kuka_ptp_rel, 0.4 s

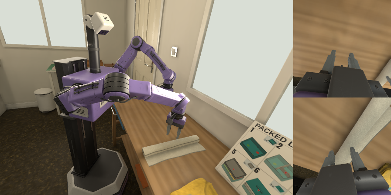R joints 120 11 47 75 -26 -80 -11, 572 -75 861, 0 0 -100, 98 -21 0, 46. L joints 155 14 16 107 -7 -63 79, 483 204 912, 0 1 -100, 61 -79 0, 38. Torso joints 636. Base. Camera 530 -695 1357, -19 88 -43, 97 25 9

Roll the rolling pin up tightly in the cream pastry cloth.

R: PTP_REL {A1 -3.09, A2 0.57, A3 -0.28, A4 -0.83, A5 -2.91, A6 2.03, A7 -1.03}
L: PTP_REL {A1 -0.05, A2 -0.15, A3 0.09, A4 -0.06, A5 0.05, A6 -0.02, A7 0.10}
